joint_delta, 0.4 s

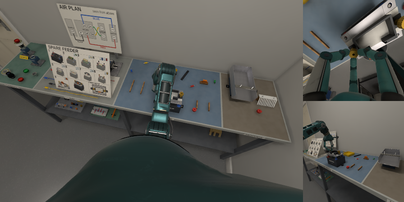R joints 18 28 87 14 -78 161, 571 -135 1008, -1 0 -100, -100 -5 1, 20, tips 0 -20 152, 18 10 151, -11 7 149. Torso joints 809. Base. Camera 97 -9 1688, 51 -8 -86, -16 -99 0

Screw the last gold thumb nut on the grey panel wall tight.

R530527451647433258507t500498500i506503502m499501500 B500500499
